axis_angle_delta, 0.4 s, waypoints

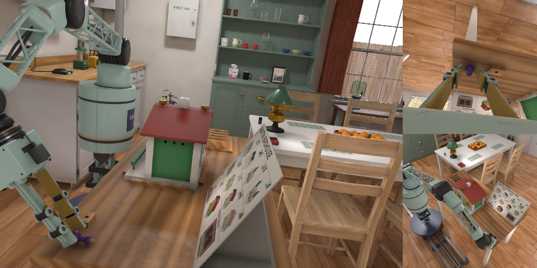R 289 -1029 37, 57 5 -82, -7 100 0, 44. Base. Camera 597 -1664 496, -4 96 -28, 99 8 11

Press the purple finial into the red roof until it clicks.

position: 0.4 0.0 -0.6; rotation: -0.86 -0.19 -0.47 0.3
base: 0.0 0.0 0.0
